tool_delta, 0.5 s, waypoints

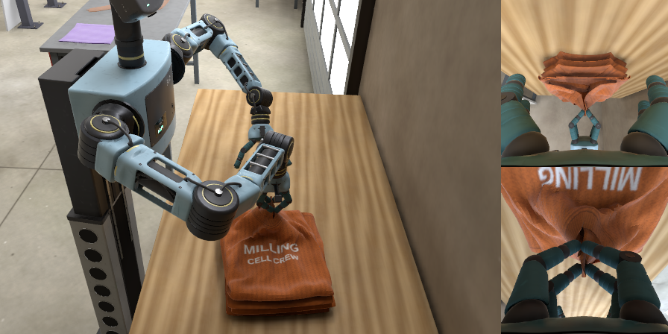R 83 854 969, -1 99 13, -100 0 -9, 0, tips 19 -12 128, 19 3 125, -19 7 127, -19 -9 128. L 61 870 1171, 6 76 -65, 100 0 9, 112, tips 19 82 121, 19 -80 123, -19 -83 120, -19 83 120. Base. Camera 1018, 2 60 80, 100 -3 0

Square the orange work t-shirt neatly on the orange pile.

R506501497499497500500t500523486i500472479m500467476r500534475 L483502534499501499500t500490506i500510506m500513508r500487507 B500500500
